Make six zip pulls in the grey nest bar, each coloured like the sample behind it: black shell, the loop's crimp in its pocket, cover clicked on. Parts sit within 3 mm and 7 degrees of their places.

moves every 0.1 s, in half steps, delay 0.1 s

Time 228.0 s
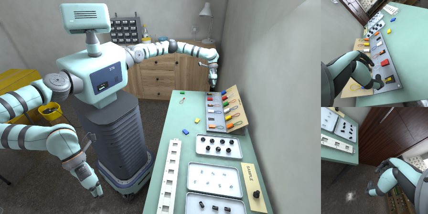C538 R445631312500600500564500424016t514519591i514560592m505536562e356573333 L581647490494600498482501598017t514482591i514440591m505464562e516592544

L469484437500464498500e495448505
L467490435500462498500
L467492435498462498500
L465492435498464500500
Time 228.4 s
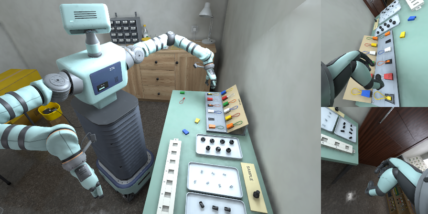C538 R445631311500600500564500424016t514519591i514560592m505536562e356573333 L575643477496600498455500589017t514482591i514440591m505464562e514580546

L467494435500464500500
L467494435500462500500
L469494435500462498500
L469496435500462498500
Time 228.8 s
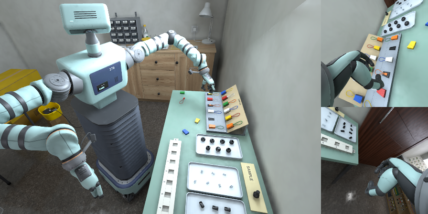C538 R445631312500600500564500424016t514519591i514560592m505536562e356573333 L567643462497600497432500574017t514482591i514440591m505464562e517580542

L469496435500462498500
L469496435500462500500
L469496435500462500500
L469496435500462500500
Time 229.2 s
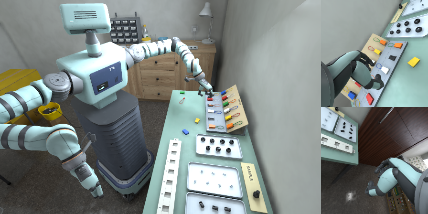C538 R445631312500600500564500424016t514519591i514560592m505536562e356573333 L561643448498600497414500552017t514482591i514440591m505464562e523591534

L467496435500462500500
L467498435500462500500
L469498437502462500500
L469496437502462500500
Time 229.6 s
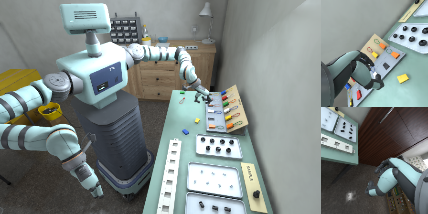C538 R445631311500600500564500424016t514519591i514560592m505536562e356573333 L554642433499600497403500525017t514482591i514440591m505464562e530600516

L467496435502462500500
L467496435502462498500
L469496437500462498500
L470496439500464500500
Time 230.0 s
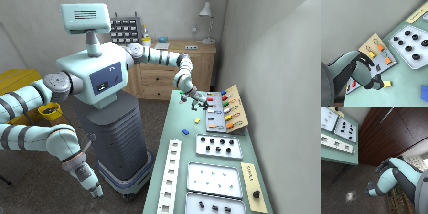C538 R445631311500600500564500424016t514519591i514560592m505536562e356573333 L547642418500600499400500497017t514482591i514440591m505464562e533602492

L471496445500468500500e492466408
L470498449500472500500e492430414
L470500451500474502500e482372406
L474496450500470502500e454342389
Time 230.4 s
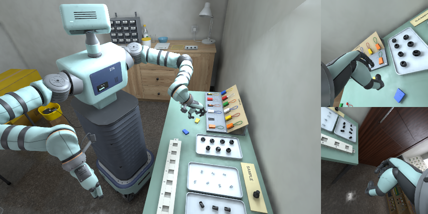C538 R445631311500600500564500424016t514519591i514560592m505536562e356573333 L541643405501600500404501472017t514482591i514440591m505464562e532593472

L481490453500468500500e434378393
L483488456500472500500e434432411
L485494466500478500500e447470435
L490496478500484500500e463492456
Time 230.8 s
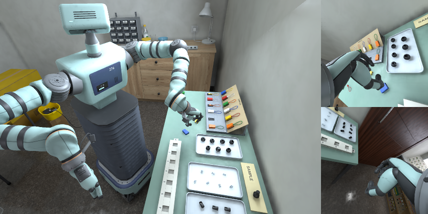C538 R445631311500600500564500424016t514519591i514560592m505536562e356573333 L536642394500600501413500451017t514482591i514440591m505464562e519567450

L493496485498490500500e476500472
hold
L496498503500500500500
hold
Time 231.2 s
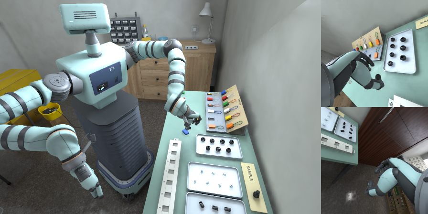C538 R445631311500600500564500424016t514519591i514560592m505536562e356573333 L534642389500600500417500444017t514482591i514440591m505464562e514565443

hold
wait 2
L501496504
L501496506
hold
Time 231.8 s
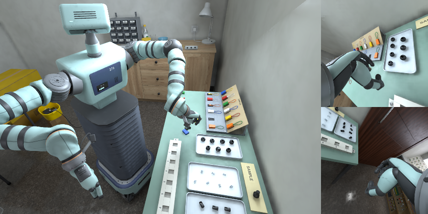C538 R445631311500600500564500424016t514519591i514560592m505536562e356573333 L534642390500600500417500444017t514482591i514440591m505464562e514565443

hold
hold
B495503499
B483511498
B471519497
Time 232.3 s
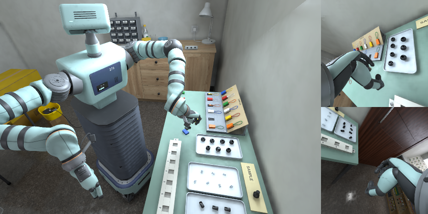C538 R445632311500600501564501423016t514519591i514560592m505536562e355573334 L534643390500600500417500444017t514482591i514440591m505464562e514565444

B464524497
B463524497
L501498504 B470519497
B482511498
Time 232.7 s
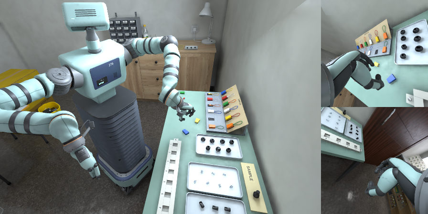C538 R438630330500600500564500423016t514519591i514560592m505536562e349573351 L528641407500600500417500445017t514482591i514440591m505464562e509564460

hold
hold
hold
hold
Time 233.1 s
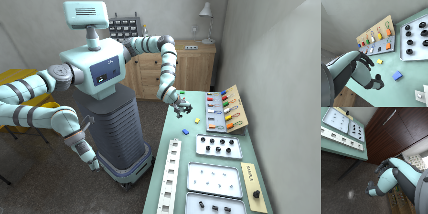C538 R436632333499600500563501423016t514519591i514560592m505536562e348574356 L527643410500600500416500445017t514482591i514440591m505464562e507566464

hold
hold
hold
hold
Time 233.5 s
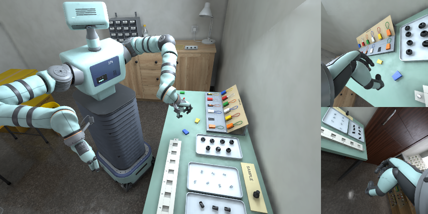C538 R436630334500600500563500423016t514519591i514560592m505536562e347573356 L526642411500600500417500445017t514482591i514440591m505464562e507565465

hold
hold
L499514506
L497534507
